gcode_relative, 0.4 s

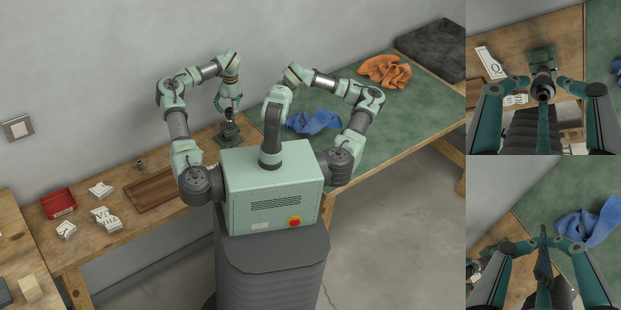R 572 -192 177, 46 3 -89, -66 -65 -37, 7, tips 0 -11 146, 10 6 146, -10 6 146. L 560 18 166, 0 0 -100, 64 -77 0, 50, tips 0 33 146, 28 -17 147, -29 -17 146. Base. Camera -965 295 1478, 69 -13 -71, -18 -98 0

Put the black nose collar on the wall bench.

T1 G91 G1 X0.0 Y0.0 Z0.0 A0.0 B0.0 C0.0 S0.0
T2 G91 G1 X-0.2 Y-0.3 Z-0.3 A0.1 B0.1 C0.6 S40.1
T2 M100 (thumb) 0.0 -4.7 0.2
T2 M100 (index) -4.6 3.7 0.7
T2 M100 (middle) 4.4 3.3 0.3
